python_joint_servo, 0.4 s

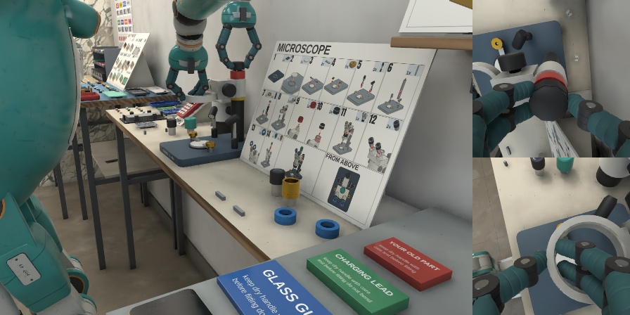R joints 81 54 -80 119 -104 48 -80, 392 -4 156, 13 51 -85, 97 -25 0, 4, tips 0 -10 145, 12 12 147, -12 12 146. L joints 99 22 -74 57 -87 92 42, 538 -10 231, -1 0 -100, 97 -23 -1, 27, tips 0 22 145, 12 -23 146, -12 -23 146. Torso joints 486. Base. Camera 34 -898 305, 46 83 -31, 87 -49 0
right.servo_j([1.414, 0.935, -1.398, 2.081, -1.818, 0.839, -1.394])
right.gripper.move(0.004)
right.move_thumb(0.000, -0.010, 0.145)
right.move_index(0.012, 0.012, 0.147)
right.move_middle(-0.012, 0.012, 0.146)
left.servo_j([1.728, 0.386, -1.285, 1.003, -1.515, 1.600, 0.734])
left.gripper.move(0.027)
left.move_thumb(0.000, 0.022, 0.145)
left.move_index(0.012, -0.023, 0.146)
left.move_middle(-0.012, -0.023, 0.146)
torso.move(0.486)
base.move(0.000, 0.000, 0.000)

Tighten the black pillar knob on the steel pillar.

right.servo_j([1.413, 0.933, -1.399, 2.080, -1.816, 0.839, -1.395])
right.gripper.move(0.000)
right.move_thumb(0.000, -0.001, 0.141)
right.move_index(0.012, 0.003, 0.144)
right.move_middle(-0.012, 0.003, 0.142)
left.servo_j([1.727, 0.384, -1.280, 1.009, -1.526, 1.604, -0.181])
left.gripper.move(0.013)
left.move_thumb(0.000, 0.003, 0.137)
left.move_index(0.012, -0.006, 0.141)
left.move_middle(-0.012, -0.006, 0.141)
